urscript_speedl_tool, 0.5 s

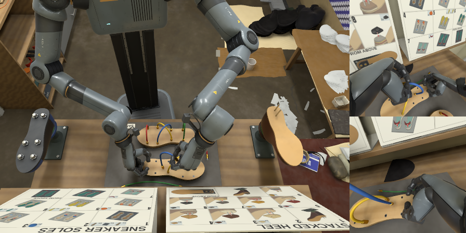R -79 930 297, 71 70 1, -30 32 -90, 6, tips 17 31 107, 25 62 109, 6 44 75, -13 40 67. L 17 782 278, -52 81 29, 13 -26 96, 0, tips 16 -38 108, 24 -51 110, 6 -45 64, -14 -43 56. Base. Camera 998, 2 87 49, 100 -3 0

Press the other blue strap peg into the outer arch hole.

speedl(in_tool([0.032, -0.010, 0.062, -0.12, 0.23, -0.23]), a=5) # right
rq_move(239) # right
set_thumb([0.000, 0.000, 0.000]) # right
set_index([0.000, 0.000, 0.000]) # right
set_middle([0.000, 0.000, 0.000]) # right
set_ring([0.000, 0.000, 0.000]) # right
speedl(in_tool([0.000, 0.000, 0.000, 0.00, 0.00, 0.00]), a=5) # left
rq_move(255) # left
set_thumb([0.000, 0.000, 0.000]) # left
set_index([0.000, 0.000, 0.000]) # left
set_middle([0.000, 0.000, 0.000]) # left
set_ring([0.000, 0.000, 0.000]) # left
set_base([0.000, 0.000, 0.000])
